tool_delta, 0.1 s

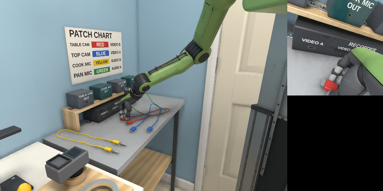R -97 359 799, -9 99 -11, -58 3 81, 19, tips 15 30 125, 24 63 126, 6 66 124, -10 40 66. Base. Camera 1174, 0 29 96, 100 1 0

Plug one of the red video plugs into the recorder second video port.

R499498503500500500499t500499500i500499500m500497501r500500500 B500500500
